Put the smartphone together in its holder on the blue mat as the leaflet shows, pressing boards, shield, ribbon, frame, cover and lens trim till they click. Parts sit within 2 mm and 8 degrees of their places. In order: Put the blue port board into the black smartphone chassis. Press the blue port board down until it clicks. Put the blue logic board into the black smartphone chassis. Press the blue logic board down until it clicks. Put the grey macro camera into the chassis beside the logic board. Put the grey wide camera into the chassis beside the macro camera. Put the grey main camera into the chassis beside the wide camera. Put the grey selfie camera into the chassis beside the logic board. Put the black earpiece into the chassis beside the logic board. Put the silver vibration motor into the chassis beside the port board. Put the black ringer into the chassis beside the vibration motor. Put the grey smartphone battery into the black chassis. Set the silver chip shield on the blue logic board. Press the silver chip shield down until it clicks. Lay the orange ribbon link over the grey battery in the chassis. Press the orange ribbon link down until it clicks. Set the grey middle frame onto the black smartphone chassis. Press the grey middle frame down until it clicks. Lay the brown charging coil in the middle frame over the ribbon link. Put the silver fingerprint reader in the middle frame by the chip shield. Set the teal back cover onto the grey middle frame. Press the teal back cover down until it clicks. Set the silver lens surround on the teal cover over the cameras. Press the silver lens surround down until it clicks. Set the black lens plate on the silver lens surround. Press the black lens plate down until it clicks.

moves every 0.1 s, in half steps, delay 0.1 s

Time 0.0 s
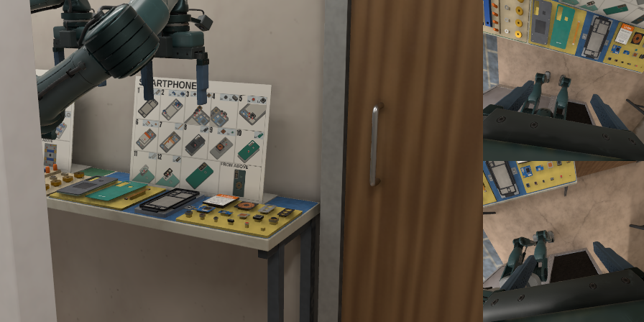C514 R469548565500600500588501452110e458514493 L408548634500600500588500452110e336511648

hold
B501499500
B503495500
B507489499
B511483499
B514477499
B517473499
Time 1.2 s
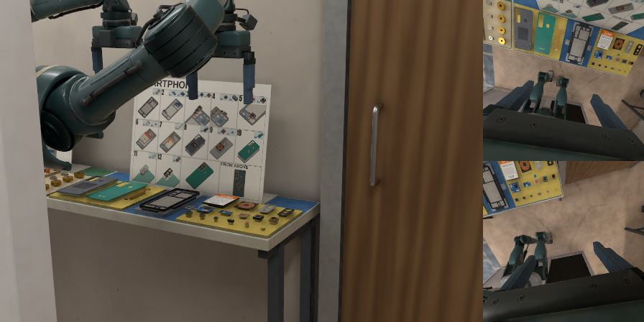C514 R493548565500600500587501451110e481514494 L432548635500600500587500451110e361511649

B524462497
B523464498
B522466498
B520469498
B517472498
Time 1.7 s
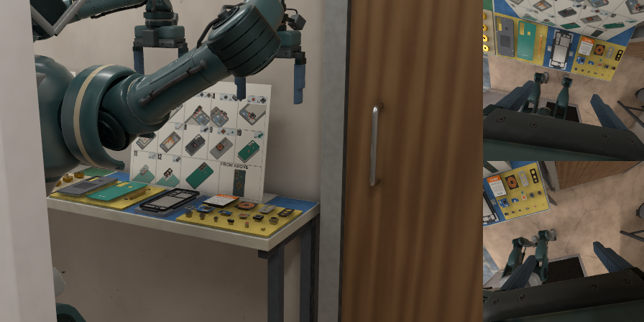C514 R514548565499600500587501450110e503514494 L454548636499600500587500450110e384511651

B514477499
B512482499
B509487500
B505493500
hold
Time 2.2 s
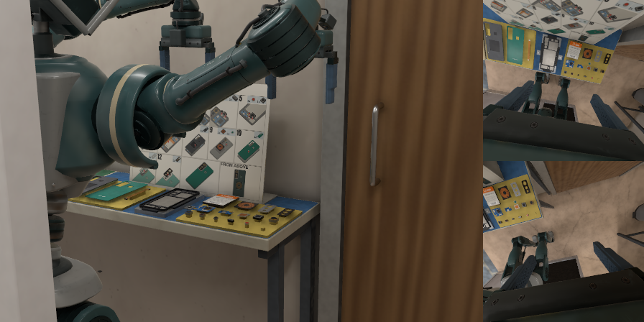C514 R529548566499600500587501450110e516514494 L470548636499600500587500450110e398511651

hold
hold
hold
hold
hold
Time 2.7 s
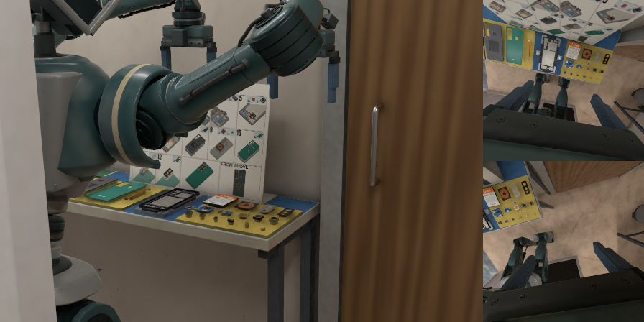C514 R530548566500600500587501450110e517514494 L470548636500600500587500450110e399511651

hold
L499500501
L496504507
L490510523
L479518541500500497500
L468526560501498496500
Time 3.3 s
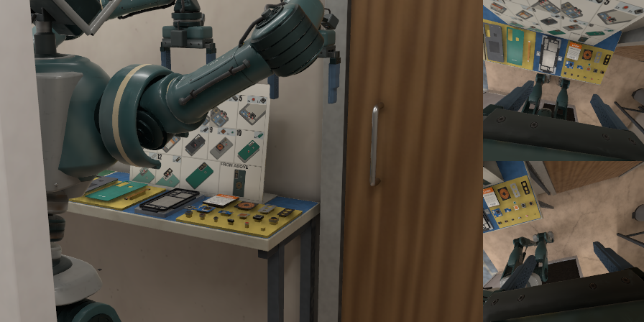C514 R530548566500600500587501450110e517514494 L469549638500600500587500450110e398512652

L457534572
L445546579501498499500
L434556586501498499500
L420566589501498499500
L409574585
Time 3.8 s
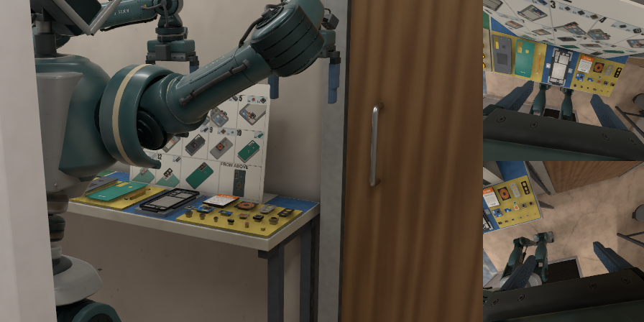C514 R530548566500600501587501450110e517514494 L457559657502600501587498451110e382519663

L402580576
L396584565
L392586554
L393584541500500503500
L398578526
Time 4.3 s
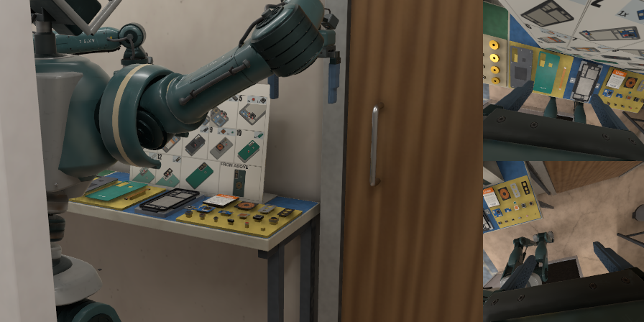C514 R530548566499600501587501450110e517514494 L432580675503600501588498452110e355533669

L406570515499502504500
L417560506
L429550501499502504500
L443538497
L462526495
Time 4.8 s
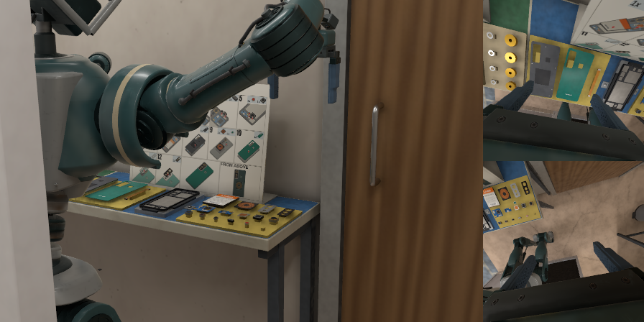C514 R530548566500600501587501450110e517514494 L409598679501600500587499451110e334542666

L479514497
hold
hold
hold
hold
R503504500501502501500
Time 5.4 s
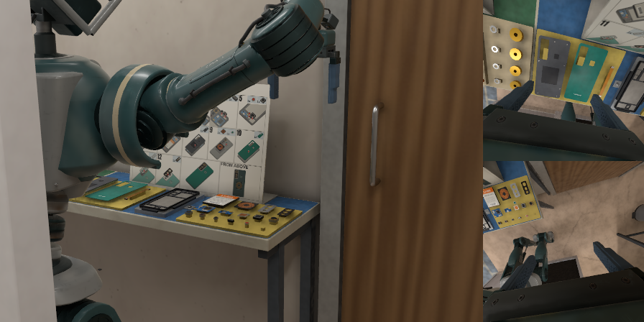C514 R530548566500600500587501450110e517514494 L403601679500600500587500451110e329544664

R506512500504504504500
R510520501505508507500
R511528502508510510500 L500500500
R513536504509512511500
R513546509509514514500e524558495
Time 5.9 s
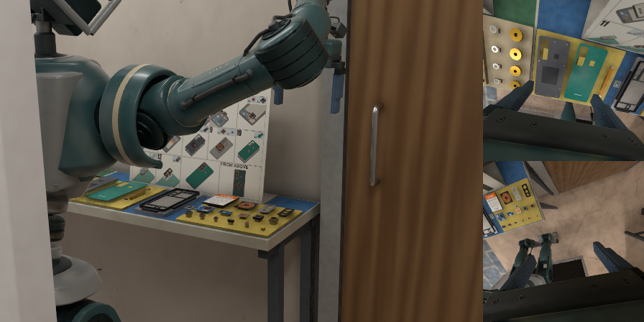C514 R532552566495600504584506446110e519519493 L403601679500600500587500451110e330544664

R511552518509514517500e528566501
R507560528509514517500e532570510
R500564535508512518500e532574515
R492566547507508519500e535574529
R483568560507506519500e537572539
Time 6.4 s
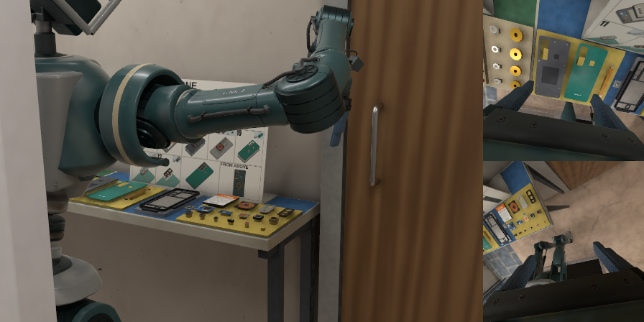C514 R533568572480597514574524437110e526535494 L403601679500600500587500451110e329544664

R473566572504504517500
R463562580501500514500e537564566
R453556584499496510500e535554578
R446548589497492506500e531536585
R438540590496490502500e527522592
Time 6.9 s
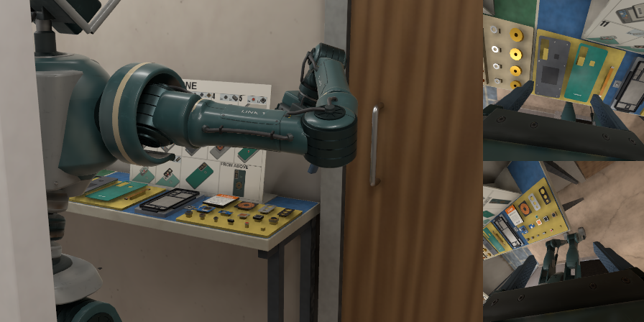C514 R524584592468593515570535437110e535553510 L403601679500600500587500451110e329544664

R435536584494490497500e521512599
R435530578494488492500e515502597
R437526570494488486500e509490594
R442522561493488483500e503478592
R447518552495490482500e499470582
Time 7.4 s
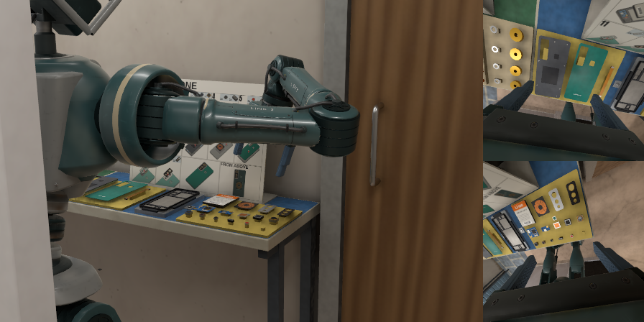C514 R508592613473596506578526443110e540555535 L403601679500600500587500451110e330544664

R458514543495490479500e494464575 Le500502500
R465512536496492478500e489462569
R473510530498494479500e487464559
R481506524498494482500e488468546
R487504518499496483500e488468537
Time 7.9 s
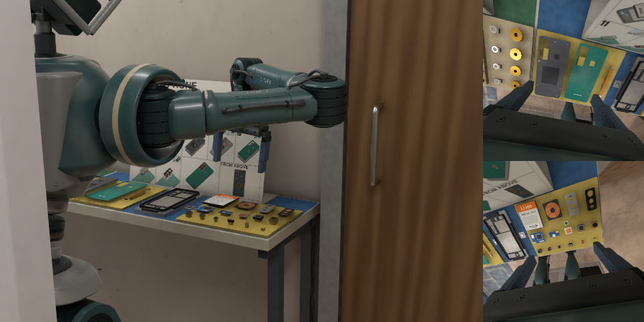C514 R499595622489599501585510448110e538546555 L403601679500600500587500451110e330544664

R494504513499498486500e491474525
R495502509500498492500e494484516
Re497492506
hold
R500500500501500499500
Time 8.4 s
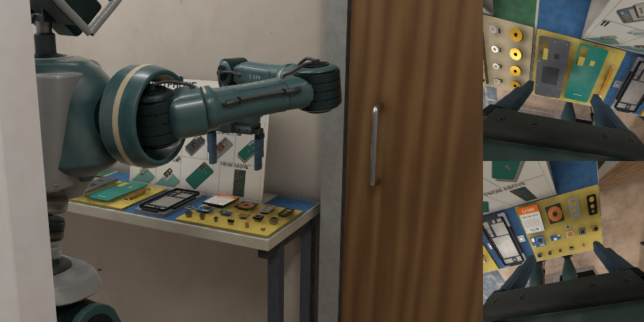C514 R497596625500600500587500450110e536541561 L403601679500600500587500451110e329545664

hold
hold
R499514501500500500460
R494530503500500500460
R488554505499498501460
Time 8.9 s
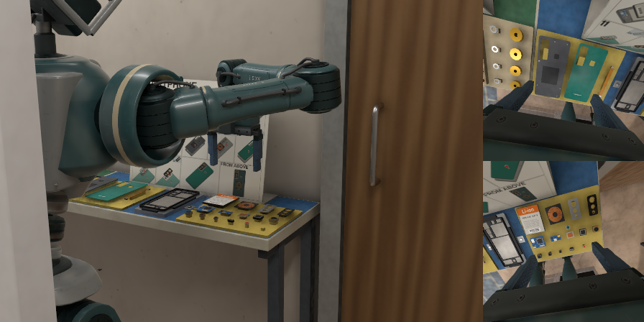C514 R496597625500600500587500450105e536541561 L403601679500600500587500451110e329544664

R483572507499498501460
R483580509500500500460
R483576509501500499463
R485564508
R489550506
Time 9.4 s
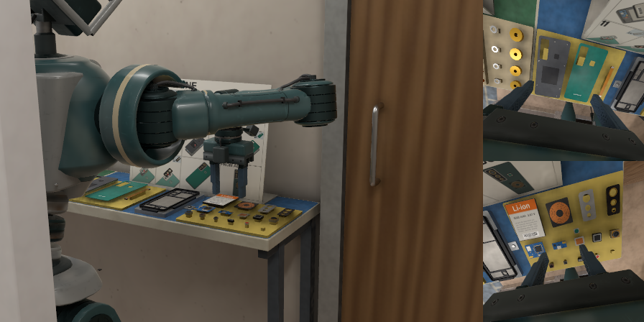C514 R492616627500600500587500451056e535549566 L403601679500600500587500451110e329545664

R493534505
R496522502
R497512500
R497508500
R499504501
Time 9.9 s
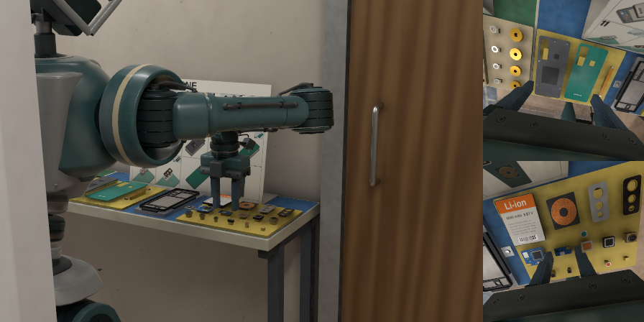C514 R491623628500600500587500451041e534553568 L403601679500600500587500451110e329545664

R500504500
hold
R500500500
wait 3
R500506500499500501497
R500512500
